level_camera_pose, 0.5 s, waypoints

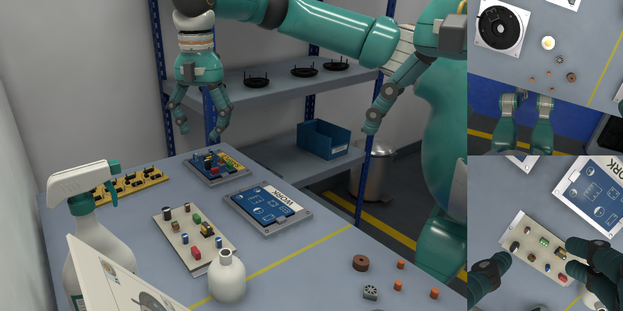R -67 241 608, 0 100 0, 95 0 -30, 47, tips 0 -38 146, 12 26 147, -12 26 147. L 219 154 338, 0 100 0, -73 0 68, 126, tips 0 75 145, 12 -74 147, -12 -74 147. Camera 435, -1 44 90, 100 3 0
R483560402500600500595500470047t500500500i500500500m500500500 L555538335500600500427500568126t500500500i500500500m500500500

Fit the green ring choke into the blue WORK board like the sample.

R476575392499600500599501489022t500514499i500489499m500489499
